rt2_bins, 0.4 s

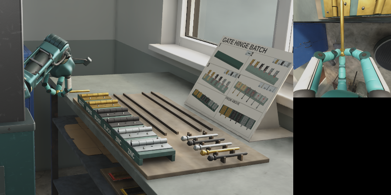R 466 -288 84, 47 -2 -88, -77 47 -42, 9, tips 0 -12 151, 12 7 151, -11 6 151. Base. Camera -1002 5 476, 89 -37 -26, -38 -93 5

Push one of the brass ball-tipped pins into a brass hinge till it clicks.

0 152 148 113 128 117 128 220 128 124 132 132 130 134 123 131 135 128 128 128
